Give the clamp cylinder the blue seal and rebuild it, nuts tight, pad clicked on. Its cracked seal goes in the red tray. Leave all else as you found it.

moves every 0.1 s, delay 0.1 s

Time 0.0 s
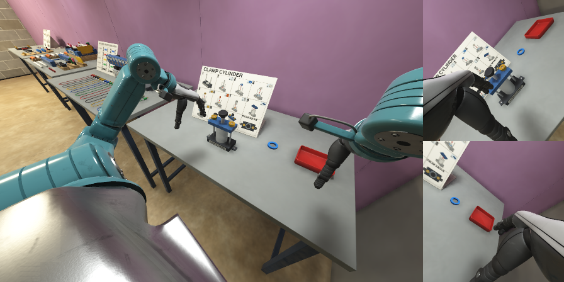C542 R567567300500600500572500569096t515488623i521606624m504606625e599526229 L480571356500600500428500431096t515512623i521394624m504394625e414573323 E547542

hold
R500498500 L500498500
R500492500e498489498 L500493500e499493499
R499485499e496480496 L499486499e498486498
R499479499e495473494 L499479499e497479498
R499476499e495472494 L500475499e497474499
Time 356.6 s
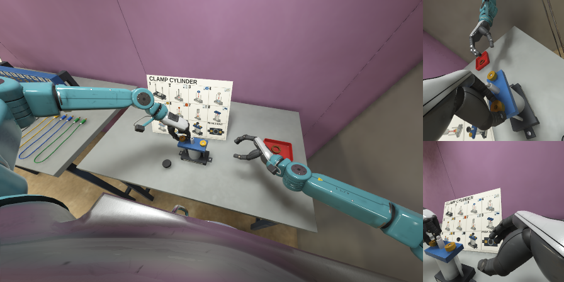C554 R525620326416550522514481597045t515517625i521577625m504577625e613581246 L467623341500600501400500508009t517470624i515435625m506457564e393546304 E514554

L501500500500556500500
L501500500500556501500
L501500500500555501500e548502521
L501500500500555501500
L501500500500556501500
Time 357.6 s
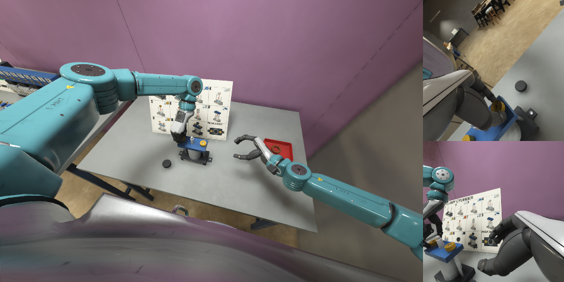C554 R525620326416550522514481597045t515517625i521577625m504577625e613581245 L467623340501600500546500589010t517471624i515435625m506456563e432549320 E514554

Lt498486496i503515495m500499500
L501500500500504501500
hold
L500499499
hold
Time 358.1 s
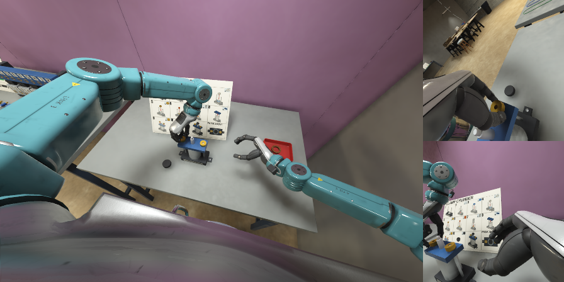C554 R525620326416550522514481597045t515517625i521577625m504577625e613581245 L467623341500600500573500568010t516471624i516435625m506455563e435547321 E514554

hold
L501499499501498500500t499491498i501509498
L501499499500493500500t500499500i500502500
L500500500500475500500t500501500i500499500
L500500500500455500500t500501500i500499500e489506498
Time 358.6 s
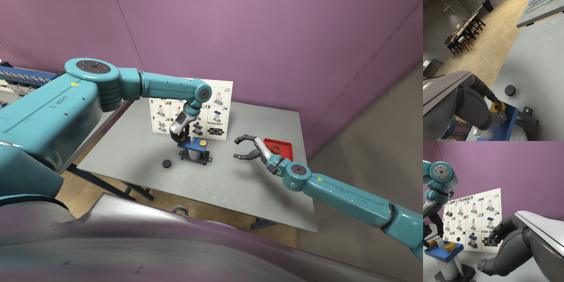C554 R525620326416550522514481597045t515517625i521577625m504577625e613581245 L467623340500600500570500571012t516472624i516435625m506455563e434547321 E514554

L500500500500445500500t500502500i500498500
L500500500500444500500t501502500i500498500
L499500500500444500500t501503499i500497499e464503492
L499500500500444500500i500498500m500500501
L500500500500444500500t500502500m500501505
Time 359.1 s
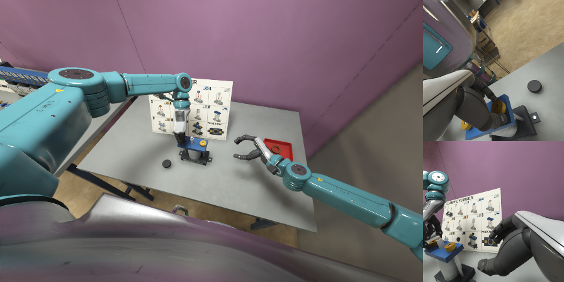C554 R525620326416550522514481597045t515517625i521577625m504577625e613581245 L467623340500600500485500599017t516475624i516431625m506455563e423550318 E514554

L500500499500444499500i499499500m500500506e452497480
L499500499500444499500m500500506
L499500500500444499500m500500505
L499500500501448499500m500501504e463490477
L500500500501453500500m500501504
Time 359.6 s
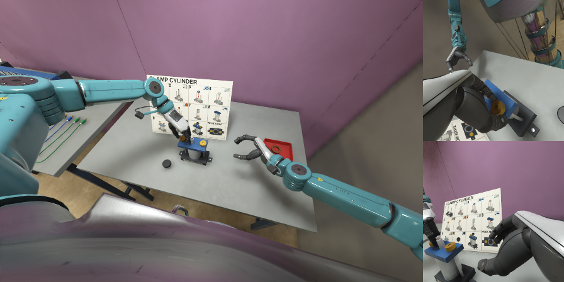C554 R525620326416550522514481597045t515517625i521577625m504577625e613581246 L467623341499600500408499538019t516477624i515429625m506455570e399549308 E514554

L501499499501459500500m500500502e481481487
L501500499500465499500m500500501
L500500499500469499500
L500500498499471499500e491503491
L501500498500470499500e490517488
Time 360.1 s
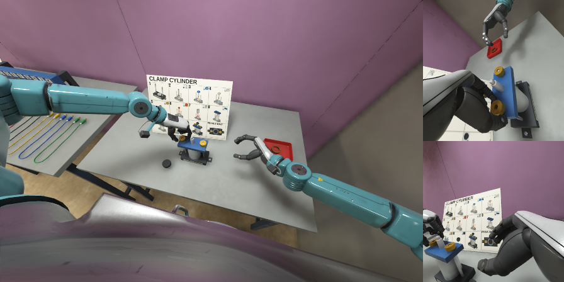C554 R525620326416550522514481597045t515517625i521577625m504577625e613581246 L467623341499600500405499467019t516477624i515429625m507456574e390541301 E514554

L500500500500467500500e492525488
L500500502501465500500e496527490
L500500502501460500500
L500500501501452500500
L500499501501446500500
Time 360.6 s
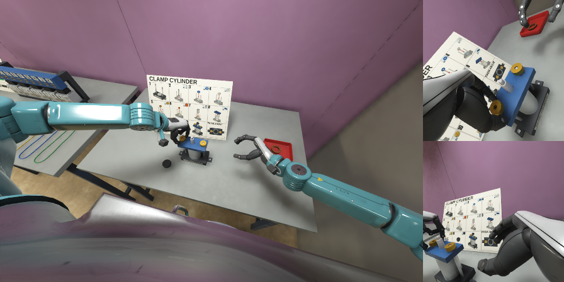C554 R525620326416550522514481597045t515517625i521577625m504577625e613581245 L467623340499600499441499419019t516477624i515429625m507456574e388553297 E514554

L501499501501443500500
L501500500500453500500
L500500500500475501500
hold
hold
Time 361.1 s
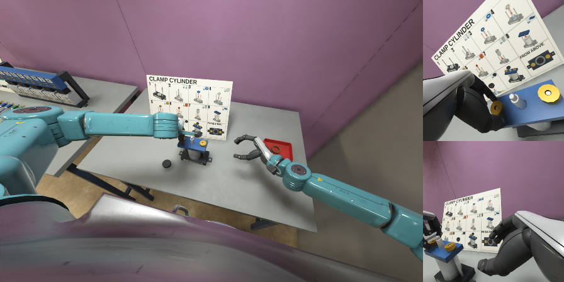C554 R525620326416550522514481597045t515517625i521577625m504577625e613581245 L467623340501600500519500402019t516477624i515429625m507456574e400564303 E514554

hold
hold
hold
L501501499500501500500t500495500i500504500
L501501500500502500500i500509500
L500501500500504500500i500504500
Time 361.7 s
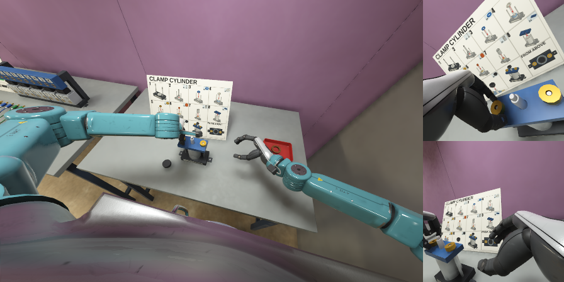C554 R525620326416550522514481597045t515517625i521577625m504577625e613581245 L467623340500600500518500402016t516475624i515431625m507456574e400564303 E514554

L499500500500505500500t499496500i500499500
L500500499500509500500t499498499i500503499
L500500500500516500500t500493498i501510498m500500498
L500501500500532500500t501488497i502516496m500500497
L500501500500546500500t501486496i503516495m500500497
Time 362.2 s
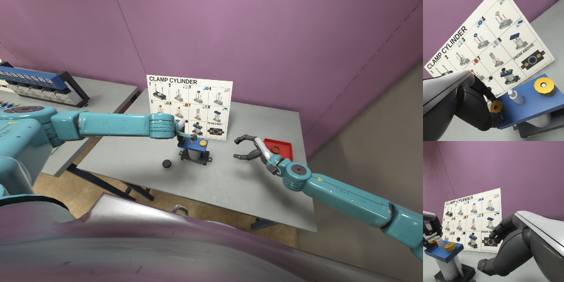C554 R525620326416550522514481597045t515517625i521577625m504577625e613581245 L467623340500600500498500400011t516471624i515435625m507456573e397562302 E514554

L500500499499552500500m500500497e473475485
L500500499499552499500t501486496m500500497e483472493
L500500499499544499500m500500497e492473500
L500500499500534499500m500500497e500476506
L500500499500530499500e506475511
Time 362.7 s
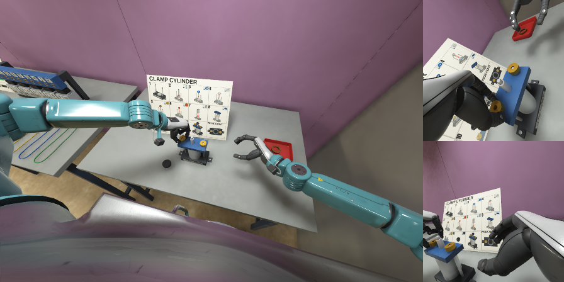C555 R525620326416550522514481597045t515517625i521577625m504577625e613581245 L467623340499600500423499436010t516471624i516435625m507456568e387550297 E514554

L500500500500529500500m500500497
L499500501500528500500
L500500500500528500500
L500500500500529500500m500499498
L500500500499533501500
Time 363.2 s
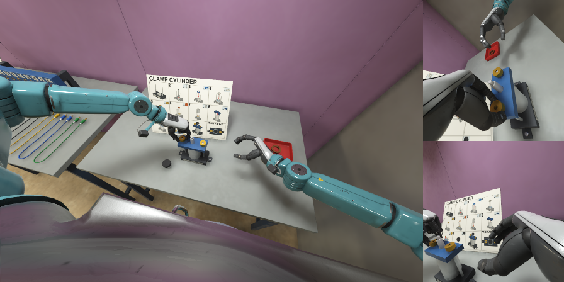C554 R525620326416550522514481597045t515517625i521577625m504577625e613581246 L467623340500600500402500482010t516471624i516436625m507456564e390543301 E514554

L500500500499543500500e522510516
L500500500500551500500
L500500500500554499500
L501500500500555500500e544507524
L501500500500555500500
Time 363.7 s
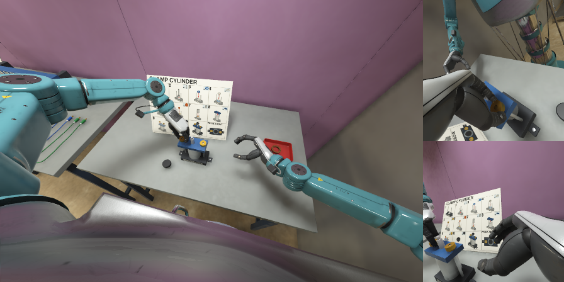C554 R525620326416550522514481597045t515517625i521577625m504577625e613581245 L467623340500600500421500562010t516471624i516436625m507455563e403549310 E514554

L501499500501555501500
L500500500501555501500e545498515
L500500500501555501500
L501499500501555501500
L501499500501555501500e528493506
